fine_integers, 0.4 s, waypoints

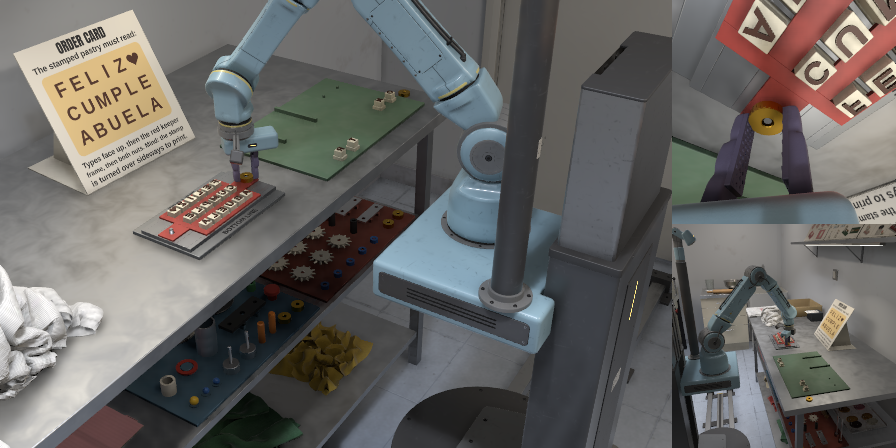R 519 159 888, -1 2 -100, 63 78 1, 25. Base. Camera -457 1304 1739, 46 -70 -55, -84 -54 -1
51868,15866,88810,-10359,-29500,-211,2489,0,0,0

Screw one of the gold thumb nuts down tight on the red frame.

52208,14926,88803,-22293,-21908,-240,1604,-2,8,1
